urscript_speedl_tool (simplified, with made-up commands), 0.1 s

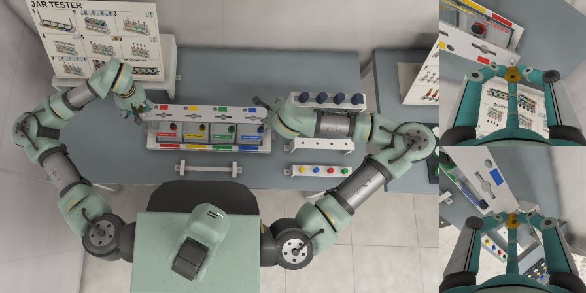R 192 997 361, 2 91 41, 87 -22 44, 20, tips 0 -18 146, 14 9 145, -18 9 146. L -264 996 377, 0 100 0, -62 0 -79, 23, tips 0 19 146, 17 -10 145, -17 -10 146. Base. Camera 1283, 0 97 24, 100 0 0

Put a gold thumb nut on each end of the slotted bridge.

right: speedl(in_tool([-0.029, -0.016, 0.058, 0.00, 0.00, 0.00]), a=5)
right: rq_move(246)
right: set_thumb([0.000, 0.000, 0.000])
right: set_index([0.000, 0.000, 0.000])
right: set_middle([0.000, 0.000, 0.000])
left: speedl(in_tool([-0.004, -0.003, 0.066, 0.00, 0.00, 0.00]), a=5)
left: rq_move(241)
left: set_thumb([0.000, 0.000, 0.000])
left: set_index([0.000, 0.000, 0.000])
left: set_middle([0.000, 0.000, 0.000])
set_base([0.000, 0.000, 0.00])
